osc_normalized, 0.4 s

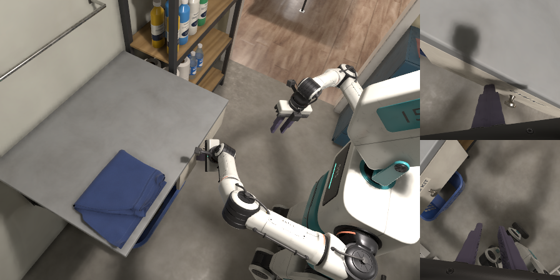R 351 -237 264, 10 3 -99, -82 -56 -10, 34. L 603 -38 92, 44 -22 -87, 46 -78 43, 0. Base. Camera 392 564 1201, 16 -53 -83, -88 -45 12

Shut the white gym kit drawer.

[0.000, 0.000, 0.000, 0.000, 0.000, 0.000, 0.47, -0.018, -0.002, 0.001, -0.002, 0.011, -0.006, 1.00, 0.000, 0.000, 0.000]
